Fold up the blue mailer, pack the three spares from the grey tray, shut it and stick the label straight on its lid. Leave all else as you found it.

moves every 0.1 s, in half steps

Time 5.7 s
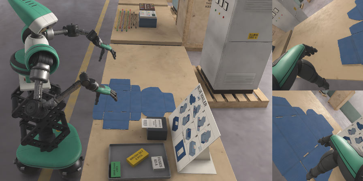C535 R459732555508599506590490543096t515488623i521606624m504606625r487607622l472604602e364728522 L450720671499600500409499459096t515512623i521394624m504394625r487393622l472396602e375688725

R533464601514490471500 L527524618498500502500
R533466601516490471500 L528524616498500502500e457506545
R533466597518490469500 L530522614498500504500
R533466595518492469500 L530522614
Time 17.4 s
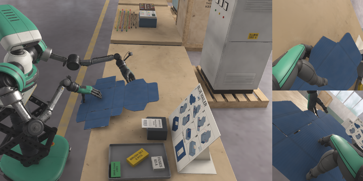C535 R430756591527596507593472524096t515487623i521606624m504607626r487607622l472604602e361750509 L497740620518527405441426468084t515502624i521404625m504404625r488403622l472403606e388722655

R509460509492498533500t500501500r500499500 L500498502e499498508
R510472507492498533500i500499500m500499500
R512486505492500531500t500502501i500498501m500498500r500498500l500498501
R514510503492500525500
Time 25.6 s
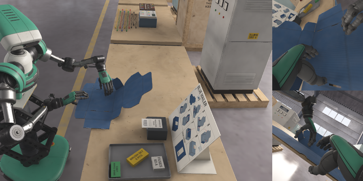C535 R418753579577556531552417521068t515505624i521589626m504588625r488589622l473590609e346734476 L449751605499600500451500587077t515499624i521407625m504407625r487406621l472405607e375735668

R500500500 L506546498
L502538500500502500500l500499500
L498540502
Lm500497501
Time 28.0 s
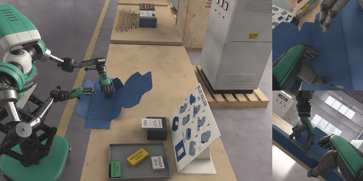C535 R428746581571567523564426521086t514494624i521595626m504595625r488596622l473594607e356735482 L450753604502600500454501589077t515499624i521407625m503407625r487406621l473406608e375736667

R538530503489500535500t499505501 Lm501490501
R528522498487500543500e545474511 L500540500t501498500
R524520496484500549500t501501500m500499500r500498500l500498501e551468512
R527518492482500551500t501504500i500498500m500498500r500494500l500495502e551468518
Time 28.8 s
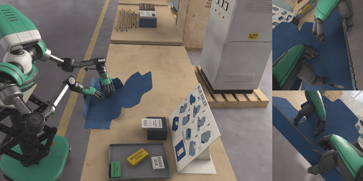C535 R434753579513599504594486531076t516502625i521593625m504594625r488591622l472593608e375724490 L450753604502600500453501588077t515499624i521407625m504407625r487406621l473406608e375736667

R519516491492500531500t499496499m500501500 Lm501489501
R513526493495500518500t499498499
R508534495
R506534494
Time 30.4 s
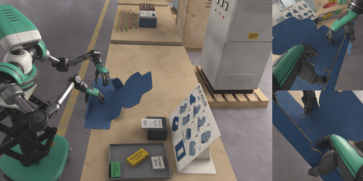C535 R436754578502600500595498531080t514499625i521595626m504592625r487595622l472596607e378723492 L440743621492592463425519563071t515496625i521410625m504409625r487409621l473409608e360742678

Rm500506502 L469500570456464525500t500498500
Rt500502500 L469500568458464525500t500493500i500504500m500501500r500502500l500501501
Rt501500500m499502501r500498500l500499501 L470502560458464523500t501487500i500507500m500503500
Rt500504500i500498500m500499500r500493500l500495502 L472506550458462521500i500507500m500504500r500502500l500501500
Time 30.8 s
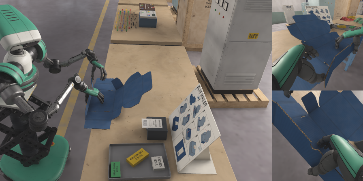C535 R436754578502600500595498531079t515499625i521595626m504592625r488594622l472595607e378723492 L433742633493574433408522533057t515485625i521415625m504411625r487411621l473411609e342748682

Rt500505501i500497500m500498500 L475508540456462523500t500506500i500499500
L476508532456464523500t500512500i500497500r500502500l499500500e424532464
Rt500503500r500499500 L476510526456464521500t500514499
Rt500499500i500500501m499500501 L474512524459464519500t500505499i499500500m500501500l499498499
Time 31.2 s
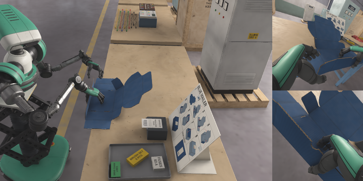C535 R436754578502600501595498531074t515503625i521593625m505591624r488589622l472591609e378723492 L428742639504552415401515504065t515493625i521414625m504413625r487413621l473414610e325755676

Rt500497499i500501500 L470512522460466519500t500499500i500501500r500501500
Rt500496500 L463510517465470517500
Ri500501500m500500501 L441512508477482510500l499496499
Rt500498500 L430514493490492505500l499496499
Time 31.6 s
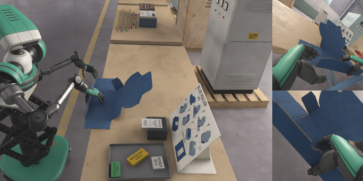C535 R436754578502600501595498531079t515499625i521593626m504592624r488589622l472591609e378723492 L416743642519530407402502481063t515492624i521415625m504414625r487414621l473413610e308757666

Rt500499500i500502500 L460510465
Rt500503500i500499500m500499501 L502506444l499498499
Rt500506501i500498500m500498501 L530504444500504502500
L543502455502506502500
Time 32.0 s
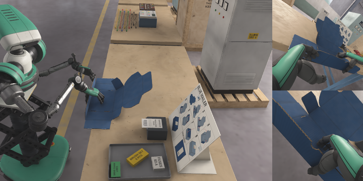C535 R436754578502600501595498531076t516501625i521593626m504592624r488589622l472591609e378723492 L416744632518530406402500481063t515492625i521415625m504414625r487414621l472413610e303758661

L557502466502506502500
L562502468500508502500l500498499e570512505
Rt500500499 L555500460500510504500e566510501
Rt499500500 L542500447500510504500
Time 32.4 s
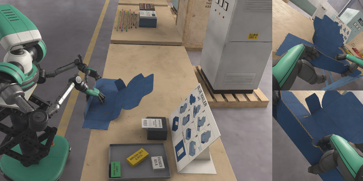C535 R437754578503600500595497530076t516504626i520596625m503595624r488589622l472591609e378723492 L426744626513530405401499486061t515492625i521417625m504416625r487414621l473415610e317760663

Rt499501500 L523500435502512504500i500498500
Ri501495501m502497502r500507500l500505498 L505500430500514504500i500494500m500498500
Rt500495499i501498500m502498502 L485500431500516504500
Rm503497502 L472500440500514504500m501496501
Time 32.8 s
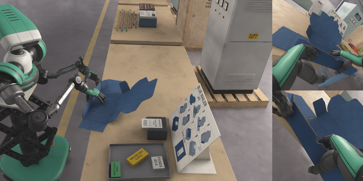C535 R437754577503600500595497530079t515502625i520596625m502597624r487595622l472595607e378723492 L426743613503531405400496495063t515492625i521414625m503416625r487414621l473415610e322761662

Ri502498500 L479502460i501500500
Rm504496503 L496502496i500501500m501496501
Rm503495503 L513502547498492496500m501498500
Ri500497501m503494503 L518502590497482492500m500499500r500501500l499497499
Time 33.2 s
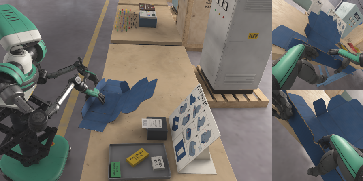C535 R437754577503600500595497530083t515499625i522595625m503598624r487595622l472596607e377723492 L425743613504530405400496495063t515492625i521414625m504415626r487414621l473415610e320761661

Rm503493503 L506506611493480489500t500495500i500503500m500501499l499498499e466498502
Rm503492503 L492508612487484489500t500490499i500505500m500504499l499498499e458498493
L472512606483484491500t500485499i500508500m500505499e449498484
Rm504491503 L459516597480484493500t500502500i500499500m500501500e436490493
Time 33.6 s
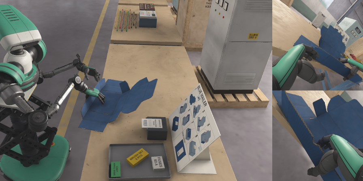C535 R437754577504600500595496530082t515498625i522593626m503598625r487595622l472596607e377723492 L422744638521519404402503480048t515482624i521420625m504418625r487415621l473417611e312760661

Rm504491503 L452530579480486497500e432486495
Rt500501500i499500500m504490503 L454548559480488499500e436482495
Ri499501500m504489502 L468576532484492499500e450482502
L485590507488496499500e476492500
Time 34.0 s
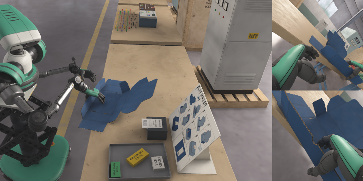C535 R437754577504600500595496530081t515499624i521593626m504598626r487595622l472596607e377723492 L414753648528508404404502472059t515490624i521416625m504416625r487415621l473417611e299756660

Rt499501500m504488502 L513574485
Rm504488501 L536544471496498502500
L555520460
Rm503487501 L555508458
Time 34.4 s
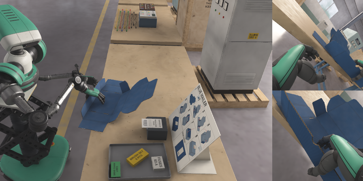C535 R437754577504600500595496530081t515499624i521594626m504597625r487595622l472596607e378723492 L422764642529504404404501471059t515490624i521416625m504416625r487415621l473417611e303759658

L536502475502500500500
Rm503487501 L513500493
L502500500
Rm503487502
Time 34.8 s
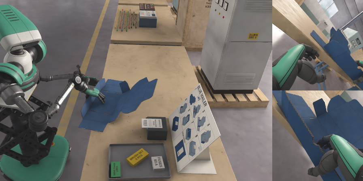C535 R437754577504600500595496530080t515499624i521594626m505595625r487595622l472596607e378723492 L424764640529505404404501471059t515490624i521416625m504416625r487415621l473417611e306760658

Ri500501500m502488502
hold
L500500500
L500498500
hold
Rt501500500
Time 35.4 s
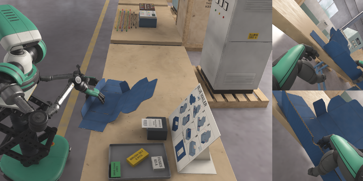C535 R437754577504600500595496530081t515499624i521595626m505595625r487595622l472596607e378723492 L424763640529505404404502471059t515490624i521416625m504416625r487415621l473417611e306760658

hold
Rm501488502
L507494519
L514478549502504500500
Rm501489502 L526454560506512500500t500501500i500499500m500499500l499496499
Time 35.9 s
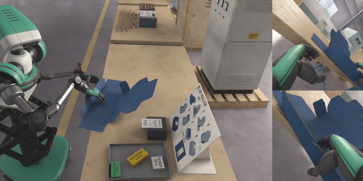C535 R437754577504600501595496530081t515499624i521595626m505595625r487595622l472596607e378723492 L425761644528506404404502472059t515490624i521416625m504416625r487415621l473417611e308759661

L536428551512524499500
L550410536520530497500t500502500m500491500r500499500l499496499
L564402527528534496500i500499500m501486501l499495499
Rt499501500 L581414510539532493500t500502500i500498500m501492500r501486500l500497499
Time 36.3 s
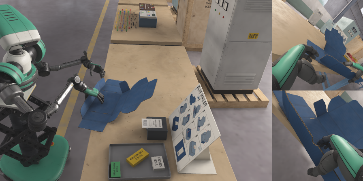C535 R436754578504600500595496530082t516499624i521595626m504596626r487595622l472596607e377723492 L430745652511518402401502489062t515492624i521415625m504415625r486420622l472419611e321753679

Rm502486501 L587446490550528496500r501492500l502494498
Rm501489501 L580466476558520496500l501497499
L578472470562514497500t500501500
Rm500492501 L581476468564510497500t500502500i500499500r500499500
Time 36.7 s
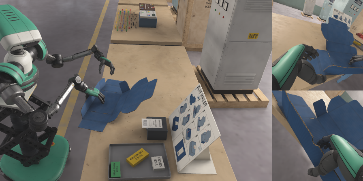C535 R437754578504600500595496531080t515499624i521595626m505593625r487595622l472596607e378723492 L450737648496559419400504508065t515493624i521413625m504413625r487413622l473410609e346740690

Rm500492501 L583480466564510497500
Rt500501500 L583484464564510497500i500499500m500499500r500499500
Rm500492501 L581492462562510497500
L575502457560508496500
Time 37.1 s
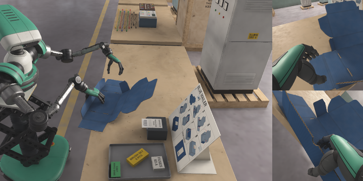C535 R437754578503600500595497531080t515499624i521595626m504593625r487595622l472596607e378723492 L466735643492588454401500517067t515494624i521413625m504412625r487412622l473410609e368727687

Rm500493502 L572512451558508496500
L568520449556508496500
L566526451554508496500
R498528498m501494502 L553536458544506495500
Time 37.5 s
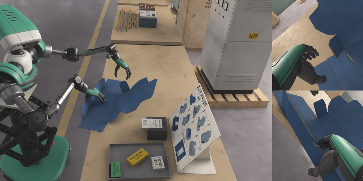C535 R436754578503600500595497531080t515499624i521595626m504593625r487595622l472596607e378723492 L480739636492599491402494521067t515494624i521412625m504412625r487412622l473410609e384717674

R502522496 L532548470528504496500
R504516496 L515560485516502497500
R506510498t501501501m500495502 L502566494
R506510498 L490558497
